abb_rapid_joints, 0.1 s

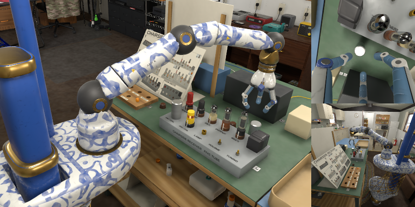R joints 15 57 -27 47 23 82 -119, 607 -254 956, -2 1 -100, 10 99 0, 60, tips 0 -38 146, 33 19 147, -33 19 146. Torso joints 506. Base. Camera -355 -711 1528, 59 63 -51, 74 -67 3
MoveAbsJ [15.2,57.3,-27.4,46.6,23.1,81.9,-119.1], vmax, fine, tool0;
g_MoveTo 59.5;
Set_thumb [0.0,-37.6,146.4];
Set_index [32.8,19.0,146.9];
Set_middle [-32.5,19.0,146.4];
Set_torso [506.2];
Set_base [0.0,0.0,0.0];

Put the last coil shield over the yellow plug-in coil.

MoveAbsJ [16.4,61.1,-26.0,46.1,23.5,77.6,-120.4], vmax, fine, tool0;
g_MoveTo 59.8;
Set_thumb [0.0,-38.0,146.5];
Set_index [33.2,19.4,146.9];
Set_middle [-32.5,18.5,146.6];
Set_base [0.1,-0.1,0.0];
